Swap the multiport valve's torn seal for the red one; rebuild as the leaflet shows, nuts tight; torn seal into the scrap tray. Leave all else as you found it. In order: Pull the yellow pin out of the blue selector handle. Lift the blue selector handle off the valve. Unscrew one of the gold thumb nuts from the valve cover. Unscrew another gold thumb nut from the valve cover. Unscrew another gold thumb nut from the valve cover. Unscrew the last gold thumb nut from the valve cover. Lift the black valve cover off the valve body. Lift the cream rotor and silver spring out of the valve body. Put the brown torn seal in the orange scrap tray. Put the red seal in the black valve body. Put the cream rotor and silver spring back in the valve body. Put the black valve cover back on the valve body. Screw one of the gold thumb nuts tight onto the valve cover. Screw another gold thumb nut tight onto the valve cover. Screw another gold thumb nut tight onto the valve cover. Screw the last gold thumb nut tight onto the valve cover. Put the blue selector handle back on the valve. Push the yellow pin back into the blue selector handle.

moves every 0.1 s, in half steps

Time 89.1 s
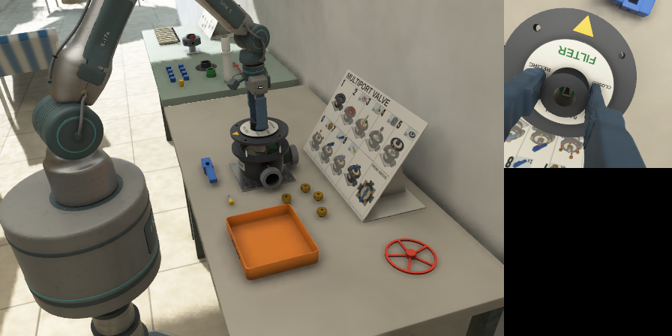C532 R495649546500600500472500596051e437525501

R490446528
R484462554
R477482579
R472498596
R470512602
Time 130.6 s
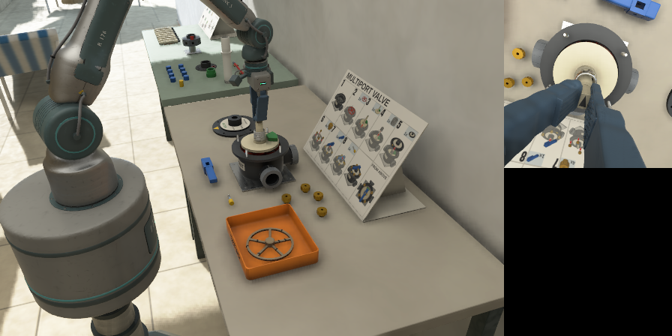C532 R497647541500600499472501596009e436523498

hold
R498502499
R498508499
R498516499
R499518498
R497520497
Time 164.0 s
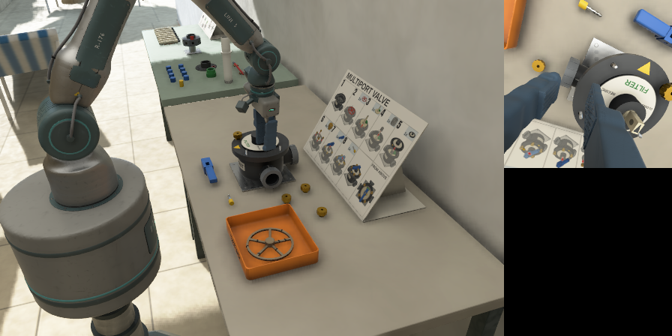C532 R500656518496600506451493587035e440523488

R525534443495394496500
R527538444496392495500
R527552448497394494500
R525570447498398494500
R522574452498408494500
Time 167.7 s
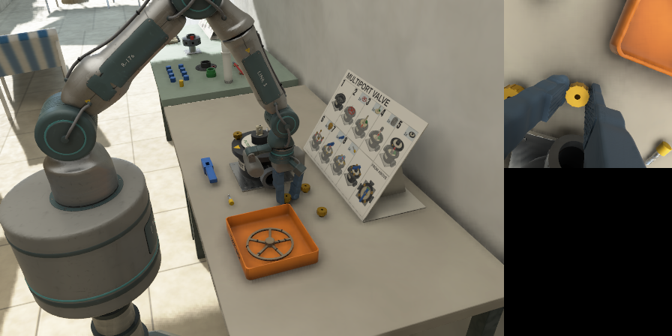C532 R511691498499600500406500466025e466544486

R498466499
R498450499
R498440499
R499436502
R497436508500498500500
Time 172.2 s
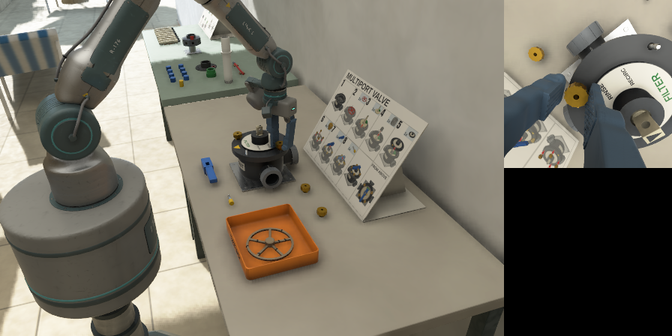C532 R509663530500600500422500563029e450532497

R502498499501500502500
R513498507511500514500
R522496518519500523500
R509494523517500517500
R486496518
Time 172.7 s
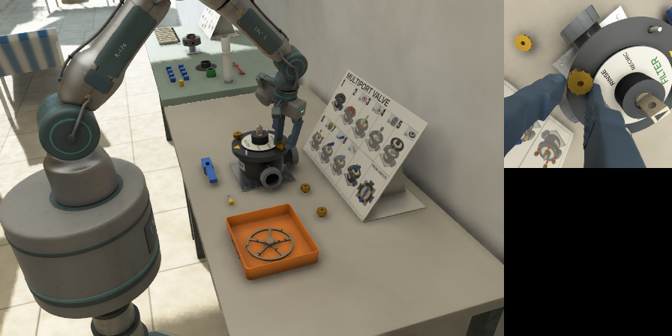C532 R511663533488599510423484562029e455536496

R458496487
R446498455
R466498449
R502498470
R536498512
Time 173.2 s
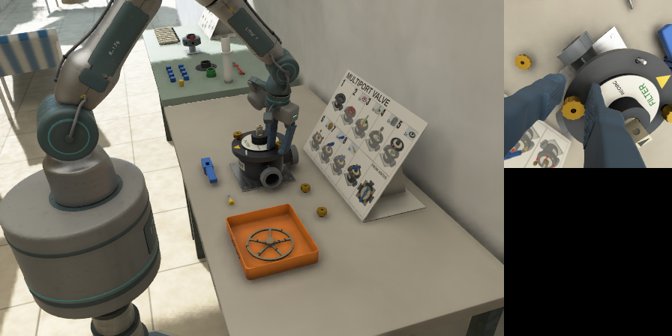C532 R506663526488599511423484562029e452532492

R547500544
R530500549
R492500527
R458496485
R446494452
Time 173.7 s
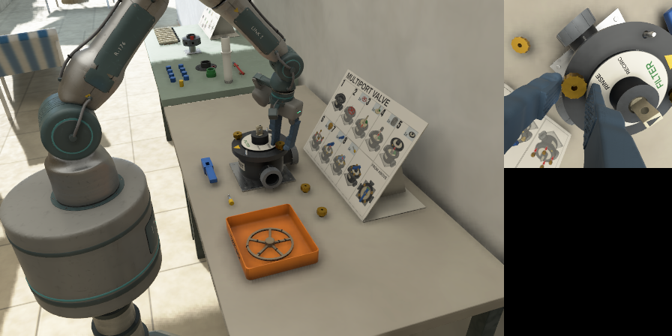C532 R508663531489599510423485562032e453534495

R465496448
R503498470
R536498513
R547500544
R528500548
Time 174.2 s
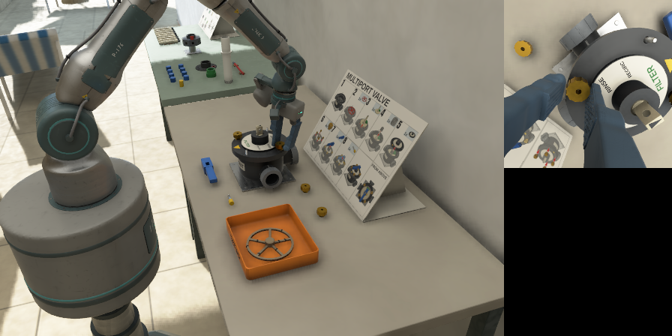C532 R511663533488599510423484562029e455535495

R492500527
R459496486
R446494452
R465496448
R503496470
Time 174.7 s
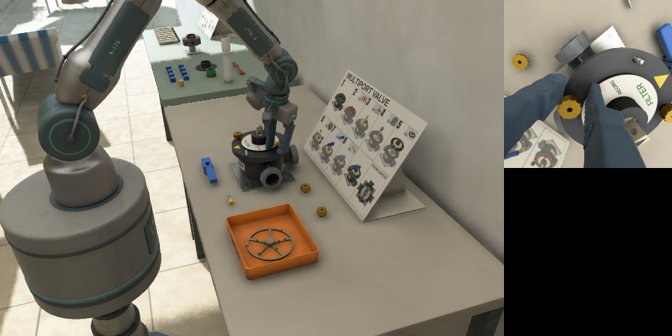C532 R505663526489599511423484562029e452532493

R536498513
R547500544
R528500548
R492500527
R459496486
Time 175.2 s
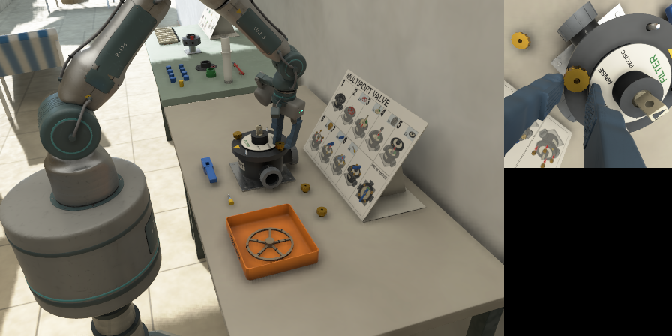C532 R510663534488599510423485562032e455536496

R446494452
R465496448
R500498467
R526498498
R529500519
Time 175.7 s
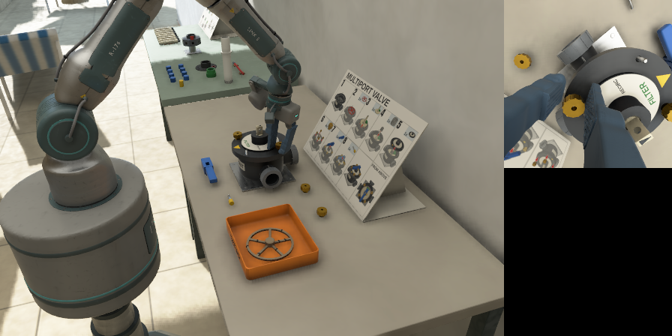C532 R506663526487599510423484562029e453533492

R526500516
R514498503
R509498495
hold
R510498496
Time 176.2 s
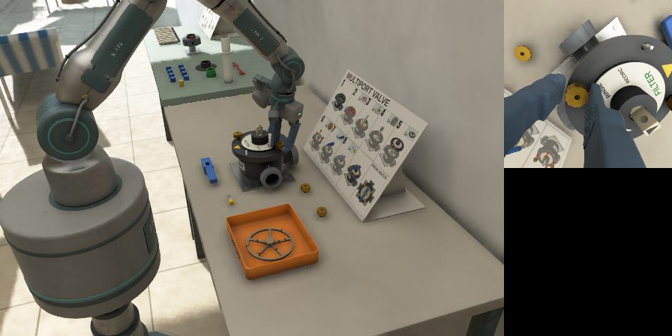C532 R509663530487599510423483562029e454535494

R518498508
R525498521
R511498526
R485498517
R458496485
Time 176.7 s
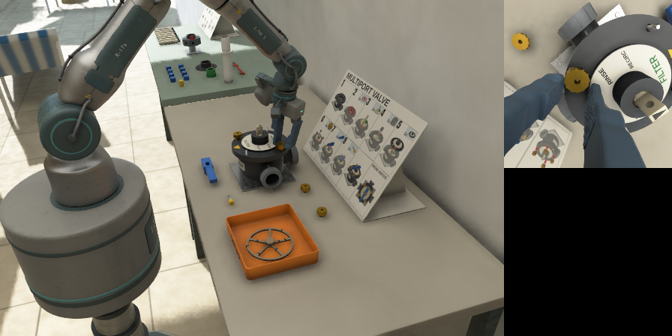C532 R510663534488599510423485562032e455536496

R446494455
R466496449
R502498470
R535500511
R545500545
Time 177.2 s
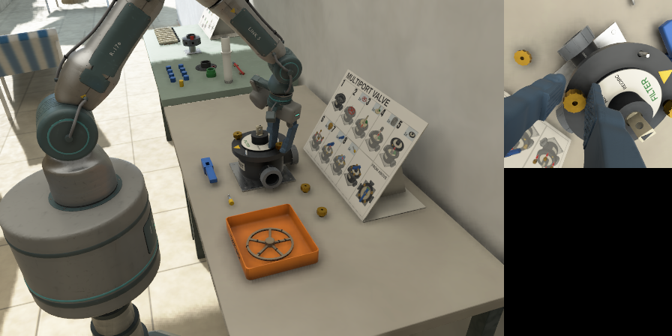C532 R509663529488599510423484562029e453533493

R528500548
R491498528
R457496486
R446494452
R464498446
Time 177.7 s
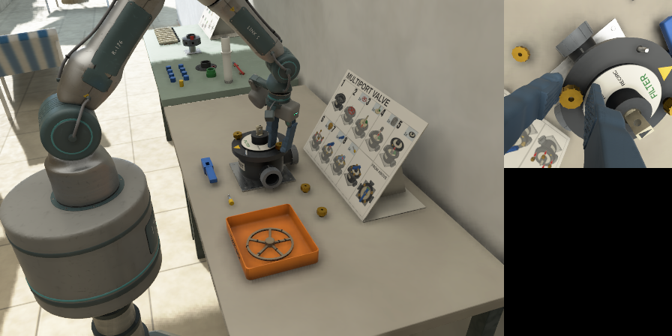C532 R506663528489599510423485562031e452532494

R500498470
R535500511
R547500544
R531500551
R497500535
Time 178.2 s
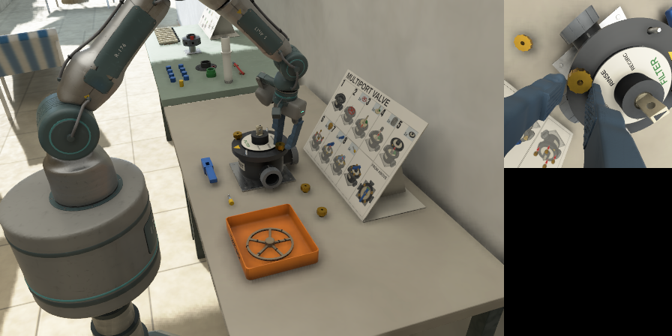C532 R511663534487599510423484562029e455536496

R473498501
R470494474
R477496467
R492496480500502503469
R500498492
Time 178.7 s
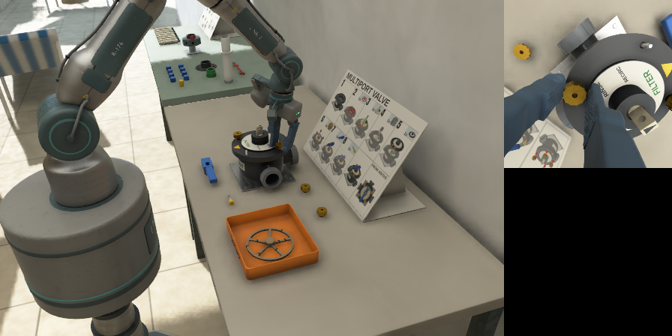C532 R508663530488599510423484562029e453534494

hold
hold
hold
hold
R497496500500508500500
